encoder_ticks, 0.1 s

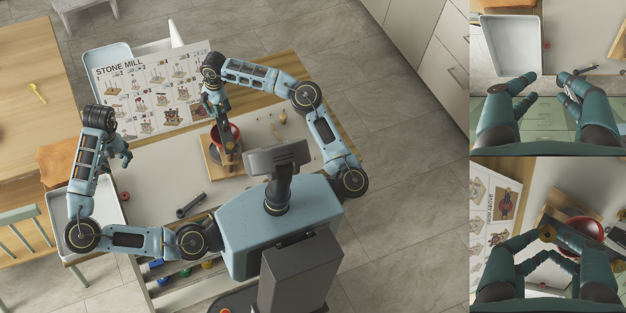R joints 111 3 -109 55 -62 88 27, 555 -12 192, -1 0 -100, -94 -35 0, 20, tips 18 -18 130, 19 18 130, -19 7 127, -19 -5 126. L joints 122 73 -91 103 -72 116 -55, 403 360 300, 0 -1 -100, 0 -100 1, 31, tips 19 23 131, 19 -24 131, -19 -24 131, -19 24 131. Torso joints 714. Base. Camera -532 362 1649, 51 -21 -83, -37 -93 1
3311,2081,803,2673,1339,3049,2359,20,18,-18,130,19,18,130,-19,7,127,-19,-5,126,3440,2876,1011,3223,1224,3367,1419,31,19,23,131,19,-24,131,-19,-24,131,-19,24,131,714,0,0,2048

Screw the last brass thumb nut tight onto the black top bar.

3316,2053,769,2621,1368,3043,2741,6,18,-8,127,19,3,125,-19,4,126,-19,-3,125,3440,2876,1011,3223,1224,3367,1419,32,19,24,131,19,-24,131,-19,-24,131,-19,24,131,714,0,0,2048
